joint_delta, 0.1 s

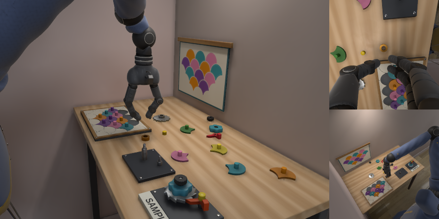R joints 141 27 -126 123 -56 33 15, 606 -96 89, -1 2 -100, -97 23 2, 19, tips 0 -22 176, 15 20 178, -15 19 178. Torso joints 413. Base. Camera 224 -878 395, 49 81 -32, 86 -51 2

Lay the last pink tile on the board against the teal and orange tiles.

R523520462504498501283501t500500500i500500500m500500500 B500500500
